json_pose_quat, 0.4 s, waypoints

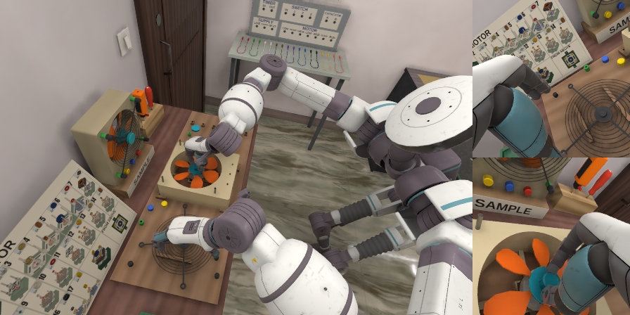R 819 -190 929, 0 -1 -100, 55 -83 1, 9, tips 19 38 152, 24 78 155, 9 56 79. L 863 165 1017, 0 0 -100, -94 34 0, 119, tips 22 14 152, 30 -130 154, 6 -130 154. Base. Camera 860 443 1697, -20 -64 -74, -98 17 11
{"right": {"position": [0.819, -0.190, 0.929], "rotation": [0.005, 0.958, 0.288, -0.002], "gripper": 0.009, "thumb": [0.019, 0.038, 0.152], "index": [0.024, 0.078, 0.155], "middle": [0.009, 0.056, 0.079]}, "left": {"position": [0.863, 0.165, 1.017], "rotation": [0.002, -0.573, 0.820, 0.000], "gripper": 0.119, "thumb": [0.022, 0.014, 0.152], "index": [0.030, -0.130, 0.154], "middle": [0.006, -0.130, 0.154]}, "base": [0.000, 0.000, 0.000]}

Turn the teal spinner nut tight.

{"right": {"position": [0.817, -0.192, 0.930], "rotation": [0.001, 0.964, 0.265, -0.006], "gripper": 0.000, "thumb": [0.031, 0.084, 0.130], "index": [0.033, 0.032, 0.130], "middle": [0.009, 0.055, 0.079]}, "left": {"rotation": [0.003, -0.578, 0.816, -0.001]}, "base": [-0.001, 0.000, 0.000]}
